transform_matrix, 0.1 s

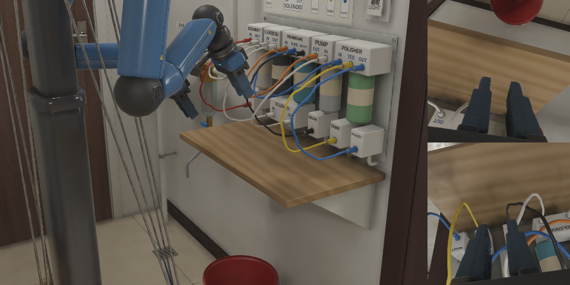R 350 -109 236, 50 3 -86, 1 100 4, 22. L 322 157 114, 50 -9 -86, 1 99 -10, 22. Base. Camera -399 -1253 590, 46 82 -34, 87 -50 -2
right matrix: -0.865 0.010 0.502 0.350 0.028 0.999 0.029 -0.109 -0.501 0.039 -0.865 0.236; gripper: 0.022
left matrix: -0.864 0.008 0.504 0.322 -0.044 0.995 -0.091 0.157 -0.502 -0.101 -0.859 0.114; gripper: 0.022
base: 0.000 0.000 0.000

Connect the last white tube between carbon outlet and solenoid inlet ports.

done
